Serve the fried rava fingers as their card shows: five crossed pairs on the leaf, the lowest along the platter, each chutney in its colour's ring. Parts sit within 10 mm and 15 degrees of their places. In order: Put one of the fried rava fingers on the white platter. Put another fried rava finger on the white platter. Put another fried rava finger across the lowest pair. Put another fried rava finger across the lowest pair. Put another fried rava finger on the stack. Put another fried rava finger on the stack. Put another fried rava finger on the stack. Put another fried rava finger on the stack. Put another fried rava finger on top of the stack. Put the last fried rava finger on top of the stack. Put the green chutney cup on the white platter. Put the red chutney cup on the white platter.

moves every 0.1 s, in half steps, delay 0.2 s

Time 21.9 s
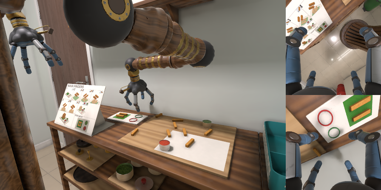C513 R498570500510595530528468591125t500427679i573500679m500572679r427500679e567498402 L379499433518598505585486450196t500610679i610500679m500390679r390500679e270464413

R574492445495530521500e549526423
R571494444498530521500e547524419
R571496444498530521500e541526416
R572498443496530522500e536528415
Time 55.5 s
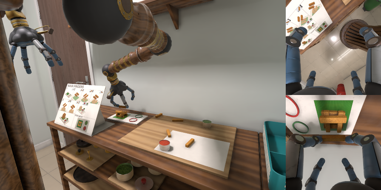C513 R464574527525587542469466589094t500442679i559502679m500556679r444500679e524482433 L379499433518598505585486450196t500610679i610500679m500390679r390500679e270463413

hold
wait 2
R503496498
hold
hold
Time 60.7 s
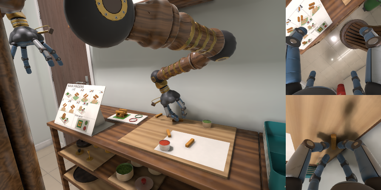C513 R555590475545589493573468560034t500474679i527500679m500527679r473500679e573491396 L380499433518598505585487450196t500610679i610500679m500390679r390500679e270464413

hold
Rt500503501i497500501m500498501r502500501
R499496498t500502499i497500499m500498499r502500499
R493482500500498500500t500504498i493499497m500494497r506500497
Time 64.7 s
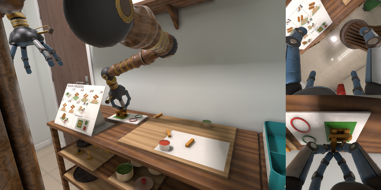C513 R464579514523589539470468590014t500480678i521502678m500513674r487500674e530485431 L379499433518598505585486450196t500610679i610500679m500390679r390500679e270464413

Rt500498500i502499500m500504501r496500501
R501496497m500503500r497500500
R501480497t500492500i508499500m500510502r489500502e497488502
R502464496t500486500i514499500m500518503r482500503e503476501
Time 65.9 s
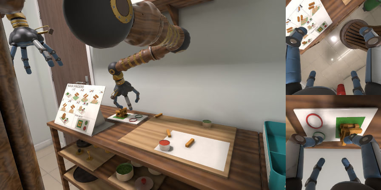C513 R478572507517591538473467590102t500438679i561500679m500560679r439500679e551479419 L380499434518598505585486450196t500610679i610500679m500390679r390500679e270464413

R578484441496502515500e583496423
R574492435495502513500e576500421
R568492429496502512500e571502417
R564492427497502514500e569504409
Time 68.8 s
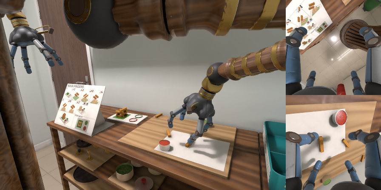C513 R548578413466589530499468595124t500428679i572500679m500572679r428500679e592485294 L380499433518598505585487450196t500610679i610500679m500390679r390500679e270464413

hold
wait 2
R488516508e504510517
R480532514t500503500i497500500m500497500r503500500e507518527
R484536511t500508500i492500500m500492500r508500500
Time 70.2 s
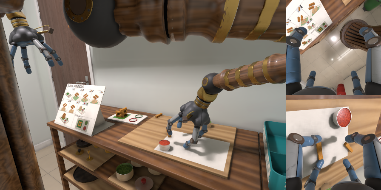C513 R545588416466589530499468595101t500440679i560500679m500560678r440500679e592491299 L380499433518598505585487450196t500610679i610500679m500390679r390500679e270464413

R486464512500498500500i491500498m500491498r512497497
R474456525i497500500m500497500r508493499
R461454539500498500500t500505499i503500501m500503501r504492500e515476550
R449454552500496500500t500503500i506500502m500506502r503492500
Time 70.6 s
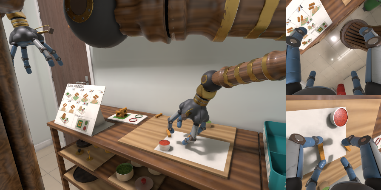C513 R544584417466589529499468595083t500444678i546500676m500546676r446505677e593489300 L380499433518598505585487450196t500610679i610500679m500390679r390500679e270464413

R438456565t500502500i507500502m500506502r502493500
R431462569501496502500t500501500i506500501m500506501r502495500
R431464569503496501500i504500501r502496500e506494600
R433466568502496499500i503500501m500503501e503490603
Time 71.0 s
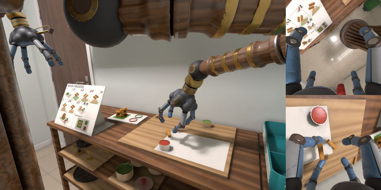C513 R533574428465589528497469595088t500443679i550500678m500551678r443503679e596485315 L380499433518598505585487450196t500610679i610500679m500390679r390500679e270464413

R433470568500496500500t500502500m500502501r502497500e497496604
R434474567501496502500i502500500e490500602
R433476568503496501500t500501500m500501500e486498600
R433480568e480500601
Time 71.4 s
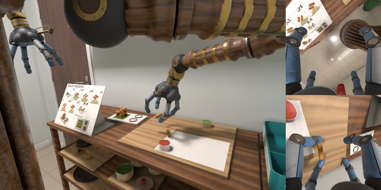C513 R518567444464589527494469595093t500442679i555500679m500555679r442502679e597484338 L380499433518598505585487450196t500610679i610500679m500390679r390500679e270464413

R433482568500496500500i501500500e475498602
R434486567e470502598
R434488567503496501500m500501500e468504590
R434492567503496501500e464504588
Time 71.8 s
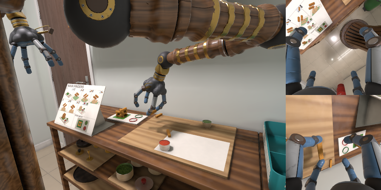C513 R501563462463589526490469595095t500442679i556500679m500556679r441501679e591483366 L380499433518598505585487450196t500610679i610500679m500390679r390500679e270464413

R434494567503496501500e456504591
R433496568
R434496567503498501500r502498500
R434500567502496499500
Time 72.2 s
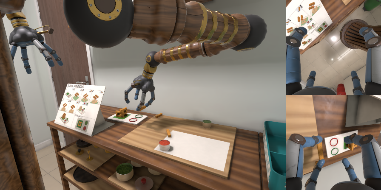C513 R487562477462589525488469594095t500442679i556500679m500557679r441501679e581484385 L380499433518598505585487450196t500610679i610500679m500390679r390500679e270464413

R436504569502496499500r502498499e439508581
R436506569503496501500e437508575
R436508566e436514569
R436512566503498501500e430516568
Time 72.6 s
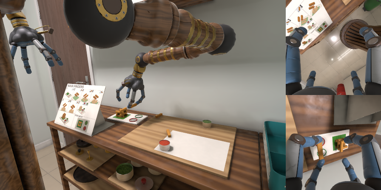C513 R472562493462589524485469594095t500442679i556500679m500557679r441501679e568486403 L379499433518598505585487450196t500610679i610500679m500390679r390500679e270464413

R437514568502496499500e424512567
R437514568e423516561
R438516565503498501500e423522553
R448516555503498501500e428516547
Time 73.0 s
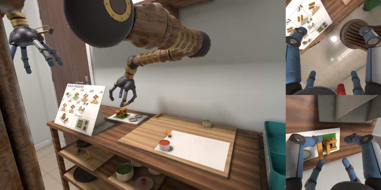C513 R457565508461589522482469593095t500442679i556500679m500557679r441501679e552488417 L379499433518598505585487450196t500610679i610500679m500390679r390500679e270464413

R461516542503498501500
R475514527
R486508515
R496502505
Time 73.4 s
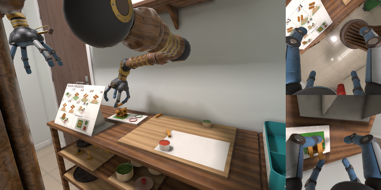C513 R446569520461589522480469593095t500442679i556500679m500557679r441501679e539492425 L379499433518598505585487450196t500610679i610500679m500390679r390500679e270464413

R502500499
hold
hold
hold
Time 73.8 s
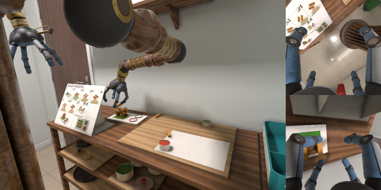C513 R445570522461589523481468593095t500442679i556500679m500557679r441501679e539492425 L379499433518598505585486450196t500610679i610500679m500390679r390500679e270464413

hold
hold
R503496498
hold
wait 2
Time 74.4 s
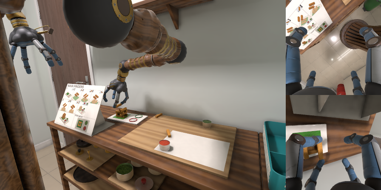C513 R445570522461589523481468593095t500442679i556500679m500557679r441501679e539492425 L379499433518598505585486450196t500610679i610500679m500390679r390500679e270464413

R501514494
R503528493
R502528496
R501518497r502499500
R501510497t500501500r501500500
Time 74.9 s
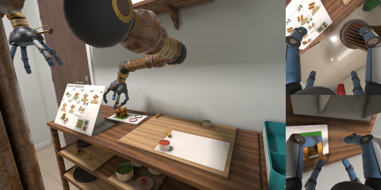C513 R445574521461589523481468593095t500442679i556500679m500557679r441501679e538495425 L379499433518598505585486450196t500610679i610500679m500390679r390500679e270464413

R502504496t500499500r499500500e493498505
Rt500498500i502500500m500502500r499500500
Rt500497500i503500500m500503500r498499500
R501498497t500497500i504500500m500504500r497499500
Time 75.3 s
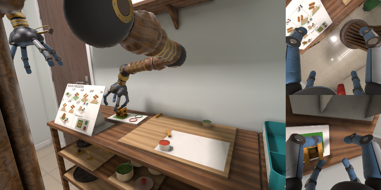C513 R445577521461589523481468593096t500441679i556500679m500557679r440502679e538495425 L379499433518598505585486450196t500610679i610500679m500390679r390500679e270464413

R502492499t500495500i507500500m500507500r494499500
R502480499t500490500i512500500m500511500r489499500
R502466496t500504500i497500500m500497500r504499500
R505462494500502500500t500512500i488500500m500488500r512499500
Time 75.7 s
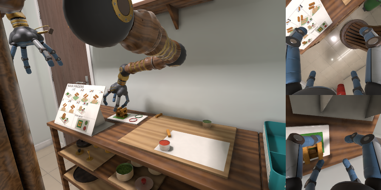C513 R445576521461589523481468593106t500437679i561500679m500562679r436501679e538494425 L379499433518598505585486450196t500610679i610500679m500390679r390500679e270464413

R510466493500506500500t500512500i488500500m500488500r512499500
R520484491501514502500t500511500i488500500m500488500r512499500
R531502486503520501500t500512500i488500500m500488500r512500500e527490486
R541500482503528501500t500513500i488500500m500488500r513500500
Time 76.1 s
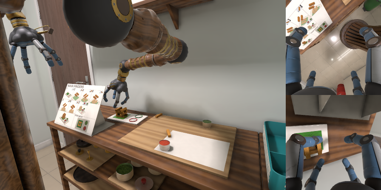C513 R447569521461589524484468593090t500445679i554500679m500555679r444500679e542491424 L379499433518598505585486450196t500610679i610500679m500390679r390500679e270464413

R549488479506534501500t500513500i488500500m500488500r513500500
R552484476506536501500t500506500i493500500m500489500r512500500
R552484476503536501500t500506500i494500500m500495500r506500500
R552488476503536501500t500502499i498500499r502500499e535486473
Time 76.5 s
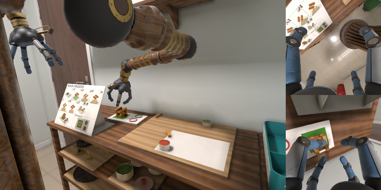C513 R456568517468588535506464593061t500460679i541500679m500541679r458500679e552487417 L379499433518598505585486450196t500610679i610500679m500390679r390500679e270464413

R552490476503536501500t500506498i494500498m500495498r505500498e532486476
R552490476503536501500t500502500i497500500m500498500r502500500e529496475
R550492478504536499500t500503499i496500499m500495498r505500499e524502479
R551492479504536499500t500505498i492500497m500491497r509500497e521500481
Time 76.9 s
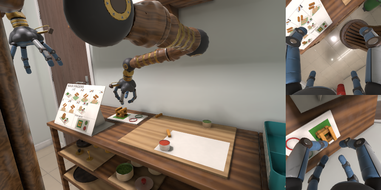C513 R468566513479587545531462587051t500465678i536500678m500536678r464500678e560485411 L379500433518598505585486450196t500610679i610500679m500390679r390500679e270464413

R553496478503536501500t500499500i501500500m500501500r500500501e521510478
R550496478504536502500r497500501e518512480
R550500478504536499500t500496502e516514481
R551500479504536499500e509510489
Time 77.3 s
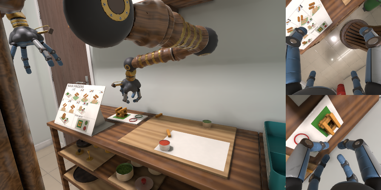C513 R480564509491585552554461574044t500468677i532500677m500531677r469500678e566486406 L379499433518598505585486450196t500610679i610500679m500390679r390500679e270464413

R551500479504536499500i501500501
R550502478504536499500
R551502479504538499500
R551506479503538501500e503516493
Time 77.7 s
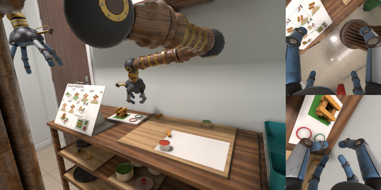C513 R491564505506583555572458555051t500465679i536500679m500535678r465500679e569489402 L379499433518598505585486450196t500610679i610500679m500390679r390500679e270464413

R550506480503536501500e503514493
R551508479504536499500e501516494
R551510479504536499500e501518494
R551510479504536499500e499518496
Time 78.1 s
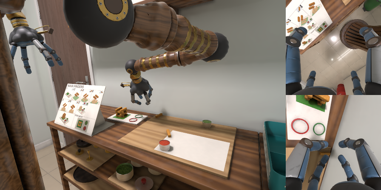C513 R503566501521582554585458531051t500465679i536500679m500535678r465500679e570493399 L379499433518598505585486450196t500610679i610500679m500390679r390500679e270464413

R550510480504536499500
R542510483502532499500
R531510486502524499500
R522508490502516499500
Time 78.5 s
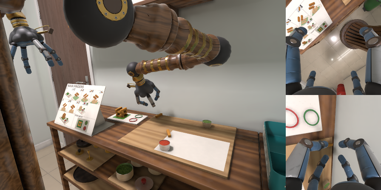C513 R514568496534580549590458506051t500465679i536500679m500535678r465500679e571497397 L379499433518598505585486450196t500610679i610500679m500390679r390500679e270464413

R514506493502510499500
hold
R503500498
hold
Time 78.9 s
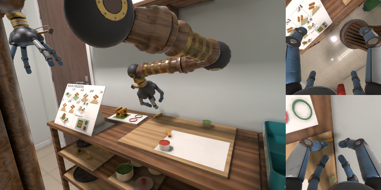C513 R519570495540580545590458496051t500465679i536500679m500535678r465500679e571500397 L379499433518598505585486450196t500610679i610500679m500390679r390500679e270464413

hold
R512522511e497506502
R524546525e494516502
R528556530e489526502
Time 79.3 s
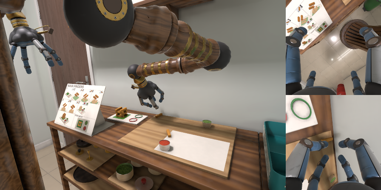C513 R520572496540580545590457496051t500465679i536500679m500535678r465500679e570500397 L379499433518598505585486450196t500610679i610500679m500390679r390500679e270464413

R528558530t500503500i497500500m500499501r502500500e489526502
R523554523t500509500i491500500m500493501r508500500e489524502
R515544514t500512500i488500500m500489500r512500500e491522501
R506532505t500511500i488500500m500487500r512500500
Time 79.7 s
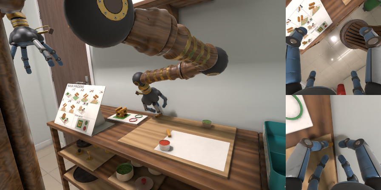C513 R526585502540580545590457495047t500468679i533500679m500534679r466500679e568505398 L380499433518598505585486450196t500610679i610500679m500390679r390500679e270464413

R502522499t500503499i495500498m500494498r505500498
Rt500502500i498500500m500498500r502500500
Rt500501499i498500499m500498499r501500499
Rt500505498i494500498m500494498r506500498
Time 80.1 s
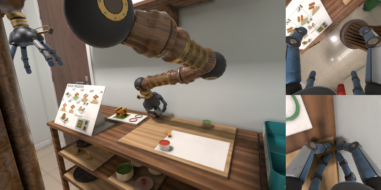C513 R526590503540580545590457496028t500477679i523500678m500524678r476500678e567508397 L379499433518598505585486450196t500610679i610500679m500390679r390500679e270464413

R502496499t500508496i489500495m500489495r510500495
R497482499500496500500t500507497r510499496
R491464501500492500500e505478504
R484456501500486500500r507496497e508470504
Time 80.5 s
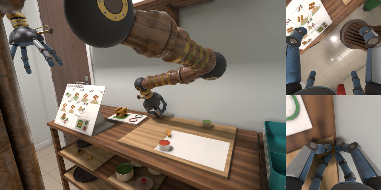C513 R526589504539580546590457497015t500481677i515500675m500515675r480503677e568507397 L379499433518598505585486450196t500610679i610500679m500390679r390500679e270464413

R473456504500480500500i498500499e508472502
R464456508500472500500r507495497e508470502
R458458510499466503500t500505498m500499500r507494497e508468502
R456462511499464503500t500504498e509472499
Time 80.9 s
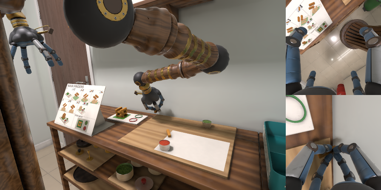C513 R520579505532580551590457511013t500481677i513500674m500514674r480503677e570500397 L379499433518598505585486450196t500610679i610500679m500390679r390500679e270464413

R455464512500464500500i501500500m500500501r506494497e506474501
R455468512500464500500t500503499i502500501m500502501r505494498e506472501
R454472510501462502500t500502499i503500502m500503501r503494498e504472502
R455474509501462502500i503500502m500503501r503495499e502474503
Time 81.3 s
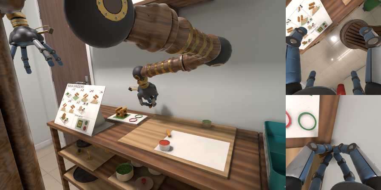C513 R509572508517580558583457535014t500480678i513500674m500514675r480502677e571494398 L379499433518598505585486450196t500610679i610500679m500390679r390500679e270464413

R455476509501464502500t500502499i503500502m500503502r502496499e501476504
R456480511501464502500t500502499i503500501m500503501r502497499
R456484511498462501500m500503501
R454486510498462501500t500501499i502500501m500502501r502497499
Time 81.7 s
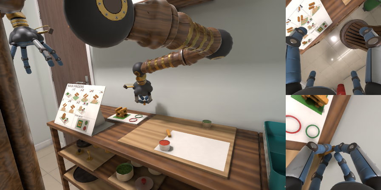C513 R498567511501580560570457556018t500479678i516500676m500517676r479501678e572488398 L379499433518598505585486450196t500610679i610500679m500390679r390500679e270464413

R454488510501464502500t500502499r503497499e492480513
R455490509501464502500t500504498i498500499m500498499r505497497e490478514
R456492511501464502500t500505498i496500498m500496498r507497497e485476520
R456496511501462502500e483480521
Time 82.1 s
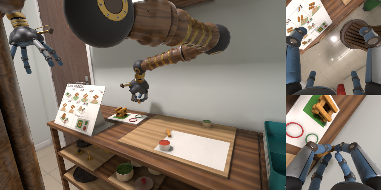C513 R487565514484580558552457574021t500479678i518500677m500519677r478501678e570483401 L379499433518598505585486450196t500610679i610500679m500390679r390500679e270464413

R455500509498462501500
R455500509498464501500r505496497
R455500509501464502500t500503499i501500501m500501501r504496498
R455504509501462502500t500502499i502500501r503496498
